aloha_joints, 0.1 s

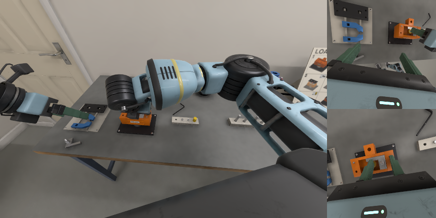R joints 120 9 -93 99 -115 96 108, 521 -1 90, 45 -16 -88, -33 -95 0, 44. L joints 99 60 -54 119 -91 82 30, 496 224 166, 31 -39 -87, -48 -85 21, 110. Torso joints 401. Base. Head -14 47. Camera 193 -19 446, 66 -16 -73, -24 -97 0
[1.729, 1.040, -0.944, 2.075, -1.587, 1.435, 0.520, 1.00, 2.096, 0.159, -1.626, 1.736, -2.002, 1.680, 1.893, 0.40, 0.401, 0.000, 0.000, 0.000, -0.240, 0.820]

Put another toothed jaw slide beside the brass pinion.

[1.790, 1.098, -1.095, 2.122, -1.743, 1.446, 0.738, 1.00, 2.094, 0.159, -1.627, 1.736, -2.003, 1.679, 1.893, 0.40, 0.402, 0.000, 0.000, 0.000, -0.239, 0.819]
